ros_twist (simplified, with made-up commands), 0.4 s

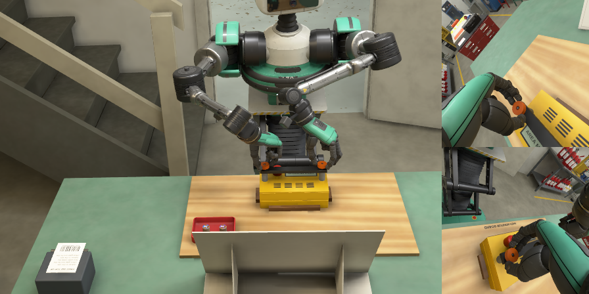R 535 -82 132, 1 2 -100, -69 73 1, 25, tips 15 27 125, 24 66 125, 7 66 125, -10 40 66, -21 39 60. L 536 86 133, 0 0 -100, -32 -95 0, 24, tips 15 -26 124, 24 -65 125, 6 -66 125, -10 -40 66, -21 -39 59. Base. Camera 2077 -63 1151, -85 -8 -53, -6 100 -6

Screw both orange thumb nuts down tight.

right_twist: {linear: {x: 0.002, y: -0.002, z: 0.001}, angular: {x: -0.01, y: 0.02, z: -0.94}}
right_gripper: {position: 0.006}
right_thumb: {thumb_x: 0.002, thumb_y: 0.030, thumb_z: -0.009}
right_index: {index_x: -0.002, index_y: -0.015, index_z: -0.005}
right_middle: {middle_x: -0.003, middle_y: -0.012, middle_z: -0.005}
right_ring: {ring_x: 0.000, ring_y: 0.000, ring_z: -0.003}
right_little: {little_x: 0.000, little_y: 0.002, little_z: -0.005}
left_twist: {linear: {x: 0.003, y: 0.003, z: 0.001}, angular: {x: 0.01, y: -0.01, z: -0.95}}
left_gripper: {position: 0.005}
left_thumb: {thumb_x: 0.005, thumb_y: -0.038, thumb_z: -0.012}
left_index: {index_x: -0.002, index_y: 0.020, index_z: -0.007}
left_middle: {middle_x: -0.003, middle_y: 0.015, middle_z: -0.007}
left_ring: {ring_x: 0.000, ring_y: 0.000, ring_z: -0.007}
left_little: {little_x: 0.001, little_y: 0.001, little_z: -0.006}
cmd_vel: {linear: {x: 0.000, y: 0.000}, angular: {z: 0.000}}
